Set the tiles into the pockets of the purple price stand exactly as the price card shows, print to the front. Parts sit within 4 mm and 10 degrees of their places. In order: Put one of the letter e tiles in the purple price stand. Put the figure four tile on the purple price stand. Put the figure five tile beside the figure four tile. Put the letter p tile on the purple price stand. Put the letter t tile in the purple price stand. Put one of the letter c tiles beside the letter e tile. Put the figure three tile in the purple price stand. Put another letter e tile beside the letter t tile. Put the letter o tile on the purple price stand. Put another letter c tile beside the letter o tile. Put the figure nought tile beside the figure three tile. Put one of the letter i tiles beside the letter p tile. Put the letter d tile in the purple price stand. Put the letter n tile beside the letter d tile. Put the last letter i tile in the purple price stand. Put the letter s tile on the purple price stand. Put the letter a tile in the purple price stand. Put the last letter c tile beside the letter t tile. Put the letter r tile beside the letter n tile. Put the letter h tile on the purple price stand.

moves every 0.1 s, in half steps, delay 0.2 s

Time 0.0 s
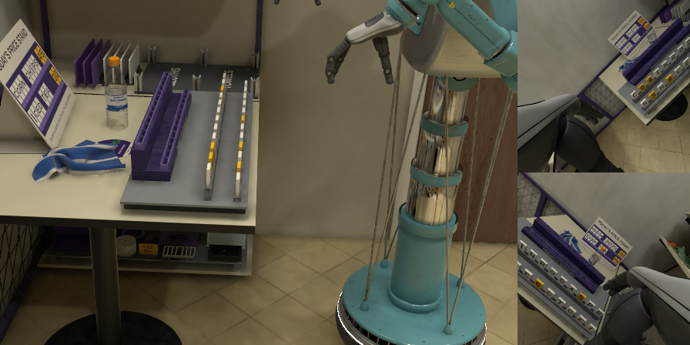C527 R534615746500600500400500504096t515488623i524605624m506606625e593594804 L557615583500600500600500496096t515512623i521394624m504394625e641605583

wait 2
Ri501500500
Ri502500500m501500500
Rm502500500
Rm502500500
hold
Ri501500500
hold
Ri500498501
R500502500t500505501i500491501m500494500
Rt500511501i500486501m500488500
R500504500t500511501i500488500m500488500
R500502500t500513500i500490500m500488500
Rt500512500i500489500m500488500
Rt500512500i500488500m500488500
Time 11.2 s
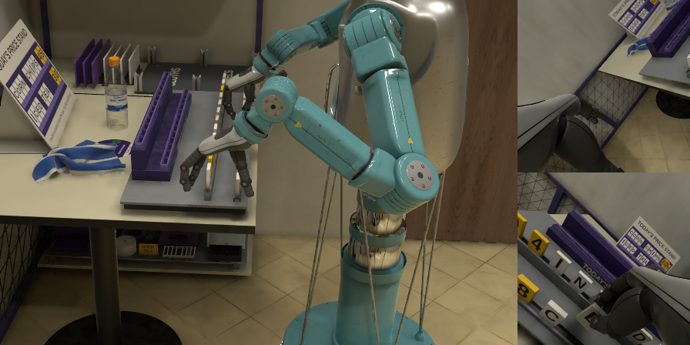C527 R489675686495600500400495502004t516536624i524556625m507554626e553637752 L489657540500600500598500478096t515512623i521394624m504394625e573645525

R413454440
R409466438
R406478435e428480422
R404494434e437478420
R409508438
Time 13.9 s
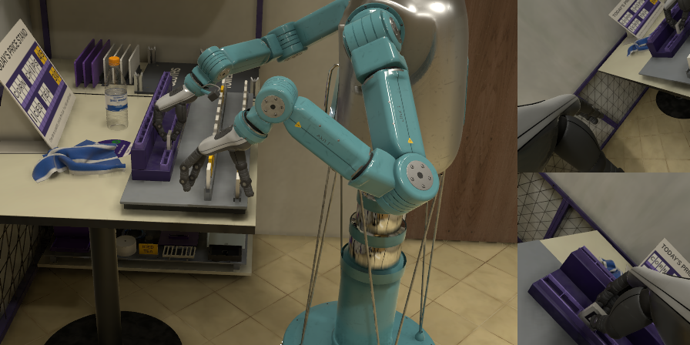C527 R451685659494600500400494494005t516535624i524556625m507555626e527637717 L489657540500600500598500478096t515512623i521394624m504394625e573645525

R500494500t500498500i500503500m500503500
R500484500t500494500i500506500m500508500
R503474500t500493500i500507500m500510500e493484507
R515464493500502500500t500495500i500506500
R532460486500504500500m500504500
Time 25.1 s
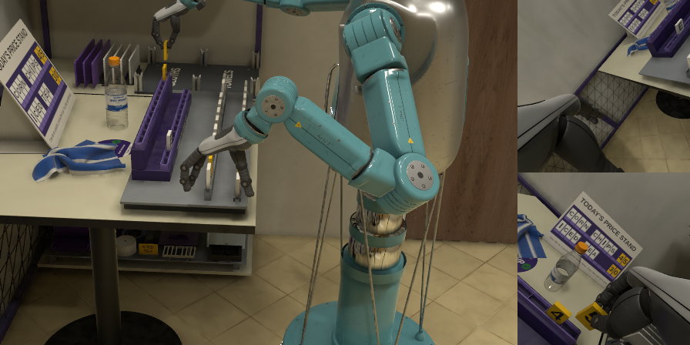C527 R437656762495600500400495502004t515537624i524555626m507555625e534614750 L489657540500600500598500478096t515512623i521394624m504394625e573645525

R503572500
R502548501
R500528500
R501520498
R500510500
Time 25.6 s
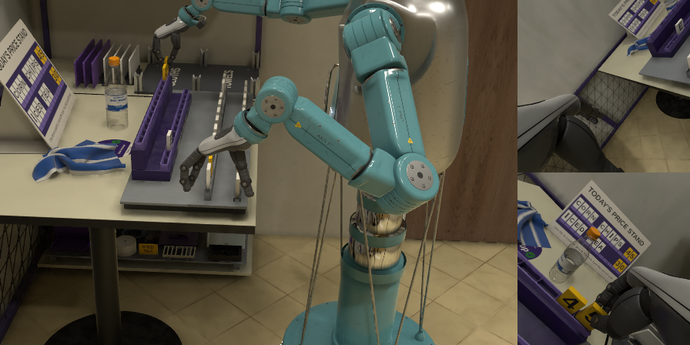C527 R438670763495600503400495500004t515537624i524555626m507555625e534619747 L489657540500600500598500478096t515512623i521394624m504394625e573645526

hold
hold
hold
R500500500t501505499i499497499m499497499
R500502500t501500500i500499500m500499500
Rt500499500i500501500m500501500
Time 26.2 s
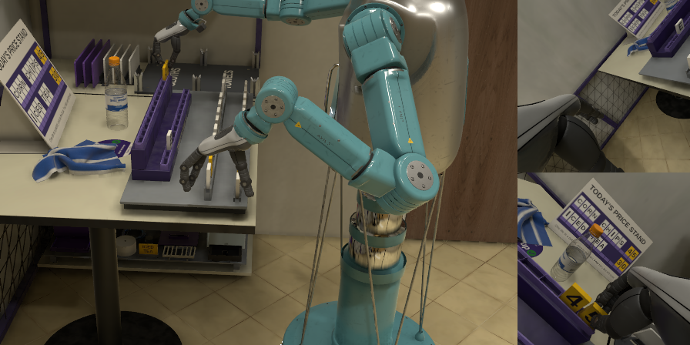C527 R438671762495600503400495501004t515537624i524555626m507555626e534620747 L489657540500600500598500478096t515512623i521394624m504394625e573645525

Rt500499500i500502500m500502500
R500500500t500498500i500503500m500503500
R500494500t500498500i500503500m500503500
R500482500t500492500i500509500m500509500
R504470501t500494500
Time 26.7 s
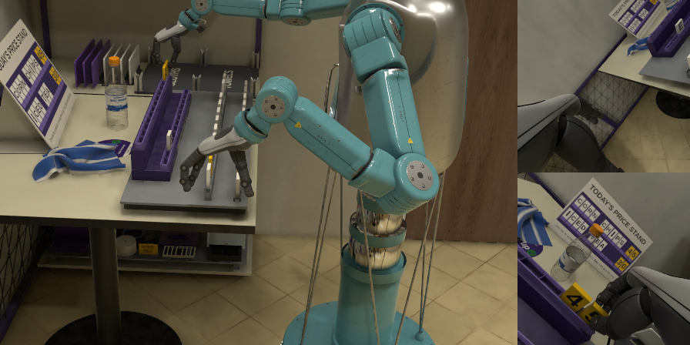C527 R438671762495600503400495500011t515533625i524559626m507559626e534620747 L489657540500600500598500478096t515512623i521394624m504394625e573645525

R522456503
R547450507
R579474510497500500500e586504566
R601508513e606510568
R610534512i499500500
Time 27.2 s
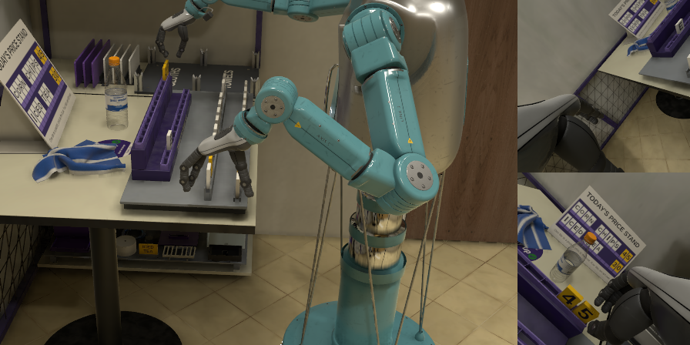C527 R447662764494600503400494501023t515528625i524566626m507566626e545619757 L489657540500600500598500478096t515512623i521394624m504394625e573645526

R606548510497500498500
R601558510
R594564513496500499500
R576558510
R554546507
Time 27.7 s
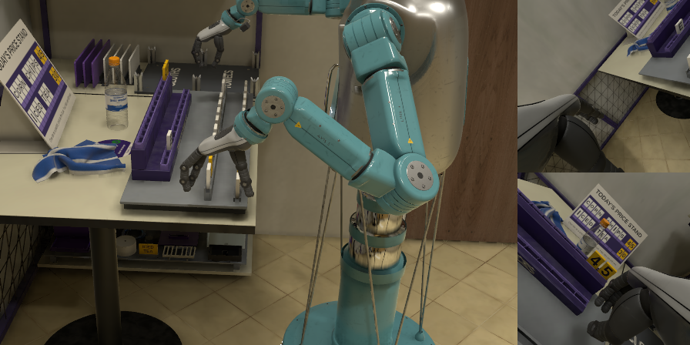C527 R474674767495600501400495501024t515528625i523566626m507566626e572621769 L489657540500600500598500478096t515512623i521394624m504394625e573645525

R528526503498500499500
hold
hold
hold
R500520500t500506500i500494500m500494500
R500536500
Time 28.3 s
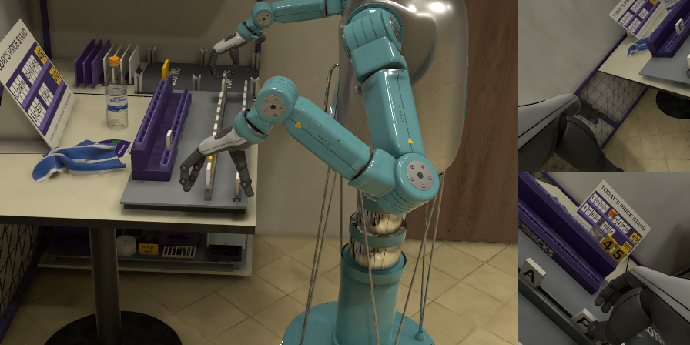C527 R481680768495600500400495501024t515528625i523566626m507566626e579620770 L489657540500600500598500478096t515512623i521394624m504394625e573645525

R500534500i500493500m500494500
R498522499t500505500i500493500m500494500
R500512500t500505500i500493500m500494500
R500506500t500505499i500493499m500494499
Rt500501500m500493499
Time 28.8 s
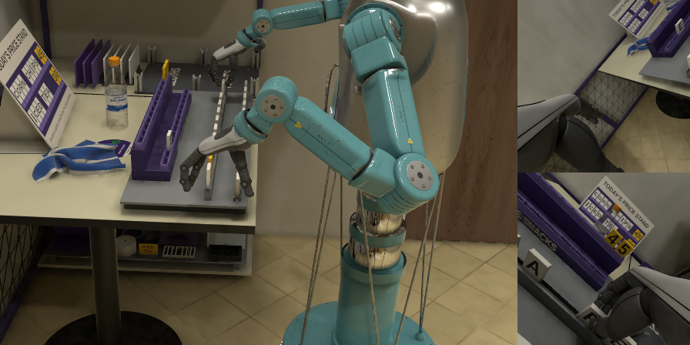C527 R481687768495600500400495501008t515535625i524558626m507558626e578623769 L489657540500600500598500478096t515512623i521394624m504394625e573645525

R500498500t500505498m499498498
R500482500t501510497i499496498m499497498
R497464498t501514495i499495498m499497497
R485454487t501512496
R470454469m500495498
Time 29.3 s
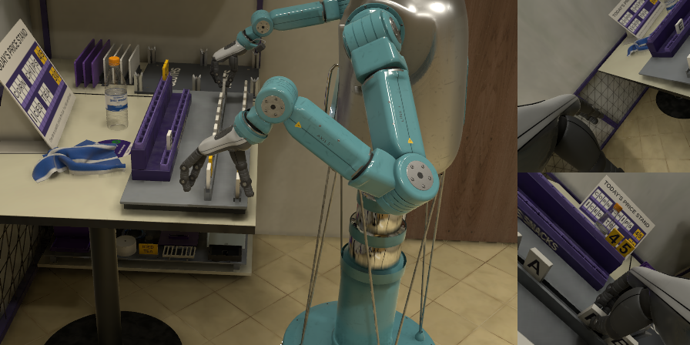C527 R481685768495600500400495501004t515536624i524554626m506555625e578621769 L489657540500600500598500478096t515512623i521394624m504394625e573645525

R452450451i498494498
R438444439
R433444432e432506481
R432446430
R431450428
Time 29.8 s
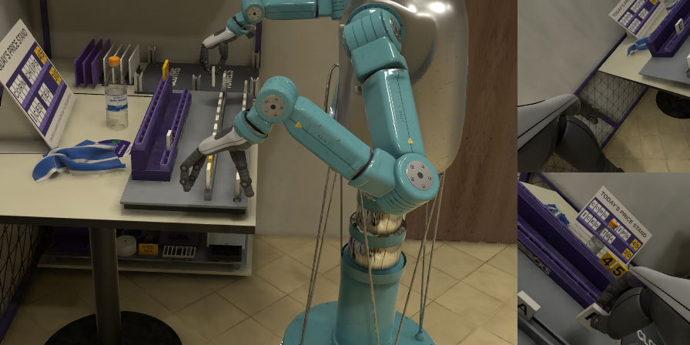C527 R470671756495600500400495501004t515537624i524555626m507555626e566623766 L489657540500600500598500478096t515512623i521394624m504394625e573645525

R429452427
R430458426
R429462424
R426468425
R427476426
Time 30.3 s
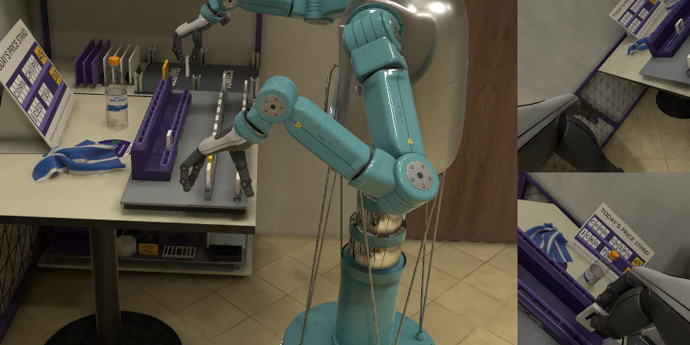C527 R452659737495600500400495501004t515537624i524555626m507555626e545623756 L489657540500600500598500478096t515512623i521394624m504394625e573645525

R443494439
R461506458
R481508482
hold
R500500500
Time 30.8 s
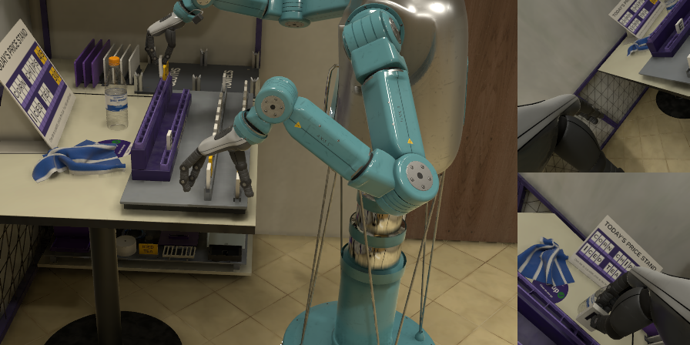C527 R437656722496600500400496501004t515537624i524555626m507555626e531621743 L489657540500600500598500478096t515512623i521394624m504394625e573645525

hold
R500506500499502502500
R501536498499508504500
R502566497498512506500e516530499
R502566497
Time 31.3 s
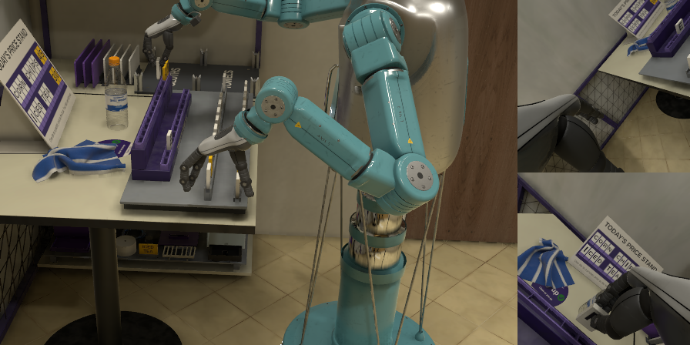C527 R437661721493600500400493505004t515537624i524555626m507555626e532623743 L489657540500600500598500478096t515512623i521394624m504394625e573645525

R500546500
R500530500
R500520500
R500510500
hold
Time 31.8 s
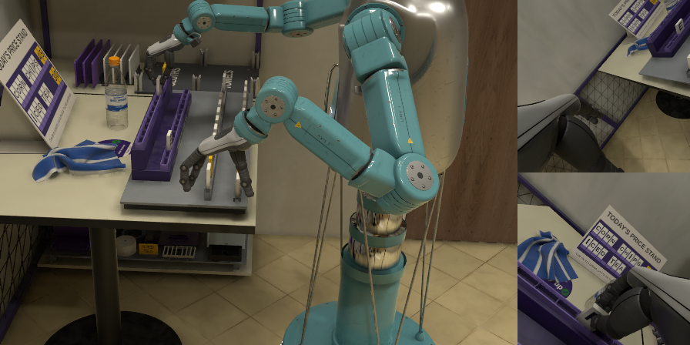C527 R437671721492600499401492507004t515537624i524555626m507555626e534628742 L489657540500600500598500478096t515512623i521394624m504394625e573645525

hold
R500502500t502508498i499495498m499496498
Rt501503499i500498499m500499499
Rt500499500i500501500m500501500
Rt500499500i500502500m500502500
R500498500t500498500i500502500m500502500
